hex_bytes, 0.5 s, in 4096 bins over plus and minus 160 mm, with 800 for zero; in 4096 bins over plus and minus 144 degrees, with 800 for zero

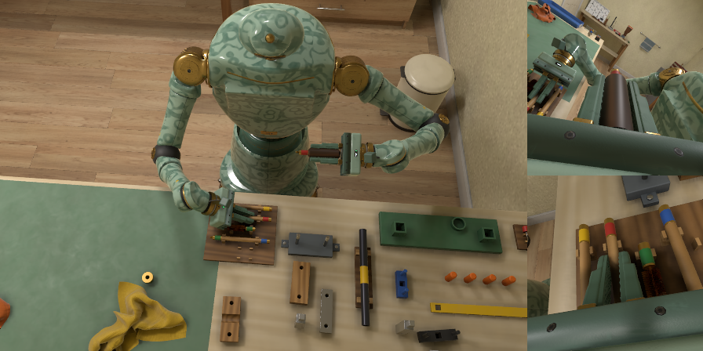R -38 1263 515, 81 58 -6, -7 0 -100, 11. L 142 1037 611, -100 0 5, 5 -36 93, 25. Base. Camera 1295, 0 89 46, 100 0 0

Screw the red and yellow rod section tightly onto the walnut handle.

B6A69767B80A7F87F8FEE800800800800800800FFF800800800
